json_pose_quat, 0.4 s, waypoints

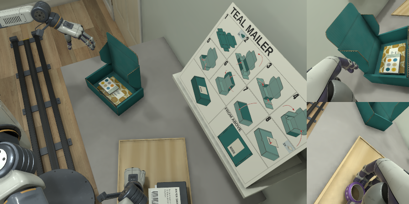R 323 -364 29, 0 0 -100, 62 78 0, 35, tips 15 20 124, 21 70 126, 4 70 125, -13 64 122, -28 65 109. L 538 249 178, 11 -13 -98, -64 75 -18, 96, tips 15 12 123, 23 -105 124, 6 -106 126, -10 -41 66, -21 -39 60. Base. Camera 170 -659 1096, 37 41 -83, 74 -67 0
{"right": {"position": [0.323, -0.364, 0.029], "rotation": [0.001, 0.330, 0.944, -0.001], "gripper": 0.035, "thumb": [0.015, 0.020, 0.124], "index": [0.021, 0.070, 0.126], "middle": [0.004, 0.070, 0.125], "ring": [-0.013, 0.064, 0.122], "little": [-0.028, 0.065, 0.109]}, "left": {"position": [0.538, 0.249, 0.178], "rotation": [0.029, -0.343, 0.935, -0.083], "gripper": 0.096, "thumb": [0.015, 0.012, 0.123], "index": [0.023, -0.105, 0.124], "middle": [0.006, -0.106, 0.126], "ring": [-0.010, -0.041, 0.066], "little": [-0.021, -0.039, 0.060]}, "base": [0.000, 0.000, 0.000]}

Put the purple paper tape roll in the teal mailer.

{"right": {"position": [0.334, -0.336, 0.088], "rotation": [0.001, 0.363, 0.932, -0.002], "gripper": 0.020, "thumb": [0.018, 0.050, 0.115], "index": [0.020, 0.051, 0.120], "middle": [0.004, 0.059, 0.122]}, "left": {"position": [0.538, 0.249, 0.179], "index": [0.023, -0.106, 0.124], "middle": [0.007, -0.106, 0.126]}}
